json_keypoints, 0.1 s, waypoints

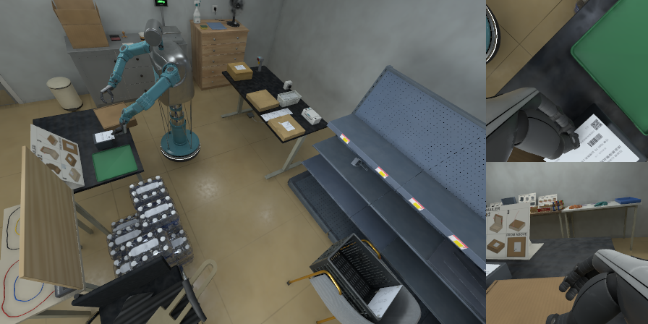R 548 -92 893, 8 74 -67, 99 -11 0, 33, tips 15 19 125, 21 69 126, 4 66 126. L 590 252 827, 95 0 -31, 31 0 95, 0, tips 16 -43 124, 21 -52 125, 5 -52 125. Base. Camera 428 1678 2104, -42 -46 -78, -85 50 16
{"right": {"points": [538.3, -181.2, 973.3, 521.7, -89.2, 893.4, 574.7, -95.1, 893.5], "thumb": [15.4, 19.2, 124.6], "index": [20.9, 69.0, 125.7], "middle": [4.2, 66.2, 125.8]}, "left": {"points": [475.7, 251.1, 864.1, 593.0, 251.6, 837.0, 586.9, 251.6, 818.0], "thumb": [15.5, -42.7, 123.9], "index": [21.3, -52.3, 124.6], "middle": [5.4, -52.4, 125.2]}, "base": [0.0, 0.0, 0.000]}

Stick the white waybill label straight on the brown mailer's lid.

{"right": {"points": [537.4, -181.0, 973.3, 527.5, -89.8, 893.4, 567.1, -94.2, 893.4], "thumb": [15.4, 26.2, 124.6], "index": [20.9, 61.0, 125.7], "middle": [4.3, 58.3, 125.9]}, "left": {"points": [475.2, 251.0, 864.4, 592.5, 251.9, 836.7, 585.9, 251.7, 816.9], "thumb": [20.4, -80.3, 101.5], "index": [19.2, -29.4, 111.7], "middle": [5.1, -38.4, 117.4]}}
